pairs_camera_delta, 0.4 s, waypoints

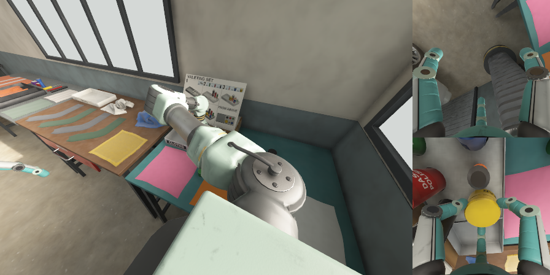R -37 9 848, 0 74 67, -89 30 -33, 62, tips 0 -36 146, 33 20 146, -36 21 146. L -478 142 314, 0 74 67, 50 -58 64, 142, tips 0 82 147, 71 -41 147, -71 -41 147. Base. Head -60 42. Camera 665, 0 -74 -67

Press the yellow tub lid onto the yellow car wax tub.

R: position x=+0 y=+8 z=+7 rotation rx=-0.2 ry=+0.1 rz=+0.0 grip=-14 thumb thumb_x=+0 thumb_y=+13 thumb_z=-4 index index_x=-21 index_y=-9 index_z=-6 middle middle_x=+21 middle_y=-11 middle_z=-6 | L: position x=+0 y=+0 z=+0 | base forward=+0 left=+0 turn_left=+0.0
